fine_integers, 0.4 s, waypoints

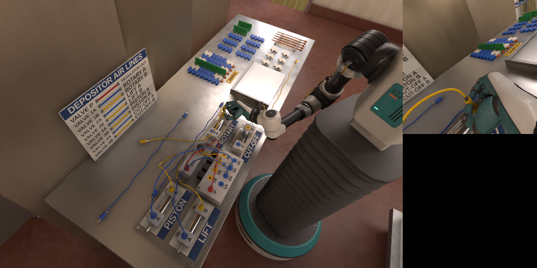R 313 -429 909, 79 -38 -48, -43 -90 2, 2, tips 18 34 107, 19 58 108, 6 44 65, -10 41 58, -21 41 52. Base. Camera 785 84 1688, -34 -48 -81, -86 50 7
31344,-42896,90915,24574,-5383,14469,213,1804,3393,10657,1880,5794,10783,606,4417,6455,-995,4099,5768,-2132,4086,5216,0,0,0

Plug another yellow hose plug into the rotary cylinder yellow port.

31408,-42893,89813,24399,-4990,14117,37,2091,5879,9029,2375,3514,9093,607,4467,6296,-962,4137,5662,-2068,4078,5201,2,3,0
